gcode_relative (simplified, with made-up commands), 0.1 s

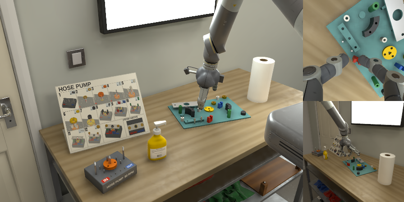R 614 27 940, 14 2 -99, 69 -72 8, 17, tips 0 -21 175, 30 120 161, 0 19 178, -30 124 157. Base. Camera -307 716 1535, 80 -38 -46, -44 -90 -1

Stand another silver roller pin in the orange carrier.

G91 G1 X-0.1 Y-0.7 Z-9.6 A0.0 B0.0 C0.3 S17.5
